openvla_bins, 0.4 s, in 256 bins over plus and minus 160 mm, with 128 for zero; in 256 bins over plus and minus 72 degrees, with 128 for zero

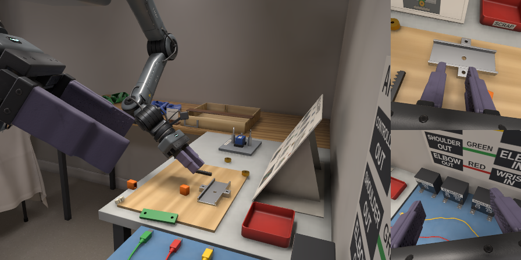R -74 4 278, 82 53 24, 15 20 -97, 94. L 3 109 933, 71 70 -11, -39 25 -89, 30. Base. Camera 1263, 3 -96 -28

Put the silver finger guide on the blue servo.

128 128 128 128 128 128 255 123 140 117 127 129 125 81 128 128 128
